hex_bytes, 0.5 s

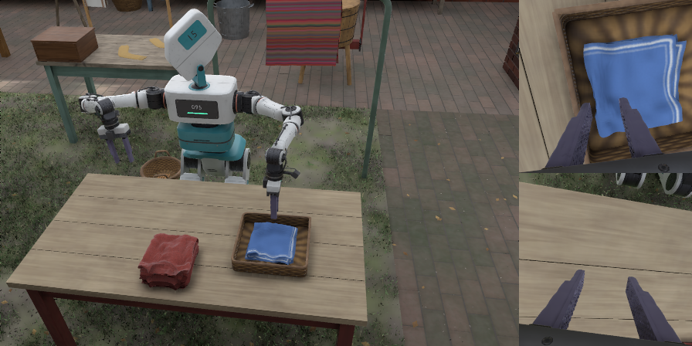R -643 1133 1625, 13 98 -12, 98 -15 -14, 60. L 27 1209 1335, -1 99 -11, -15 -11 -98, 40. Base. Camera 2106, -2 60 80, 100 3 0

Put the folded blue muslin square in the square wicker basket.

8008008008008008008838048176D37847FC7FFB03800800800
